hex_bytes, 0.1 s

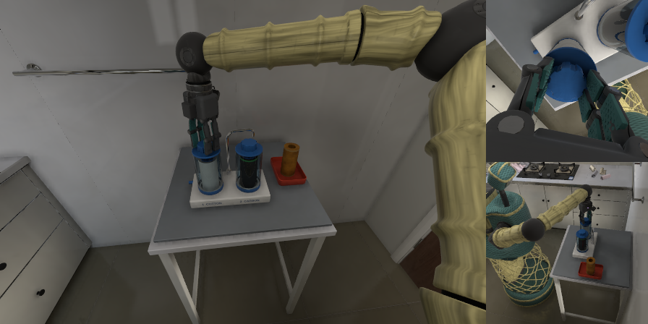R -113 282 490, -2 100 0, 75 2 -66, 48. Camera 508, 0 58 81, 100 0 0

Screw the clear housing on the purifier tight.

80080080081B7F8A8CA59
